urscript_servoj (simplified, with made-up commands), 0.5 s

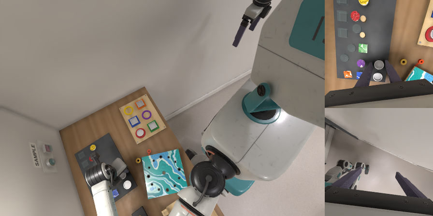R joints 14 108 7 119 -64 100 -150, 308 -404 223, 0 0 -100, 0 -100 0, 128. L joints 86 101 -94 120 -93 83 -158, 299 467 27, 0 0 -100, 4 -100 0, 46. Torso joints 316. Base. Camera 122 301 835, 32 -24 -92, -71 -70 -6
right: servoj([0.2513, 1.8834, 0.1306, 2.0716, -1.1103, 1.7502, -2.6187])
right: rq_move(0)
left: servoj([1.5048, 1.7568, -1.6342, 2.0999, -1.6244, 1.4540, -2.7561])
left: rq_move(163)
set_torso([0.316])
set_base([0.000, 0.000, 0.0000])

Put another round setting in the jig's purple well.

right: servoj([0.2536, 1.8821, 0.1289, 2.0718, -1.1111, 1.7513, -2.6187])
left: servoj([1.5152, 1.7603, -1.6115, 2.1039, -1.6095, 1.4831, -2.7579])
left: rq_move(203)
set_base([0.000, 0.000, 0.0001])
